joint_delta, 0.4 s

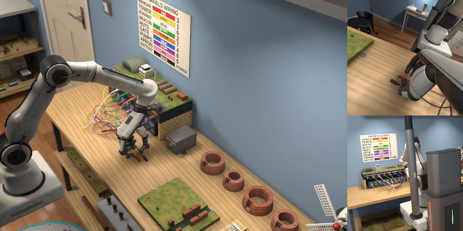R joints 7 32 92 -50 109 150, 517 -126 20, 5 -29 -96, -100 4 -6, 11, tips 24 44 155, 25 89 157, 9 62 105, -14 57 94, -30 55 85. Torso joints 408. Base. Camera -134 -1266 1181, 48 65 -59, 80 -60 0

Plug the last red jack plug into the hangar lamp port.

R500499506505490503501t499500500i500500500m500500500r500499499l500500500 B500500500
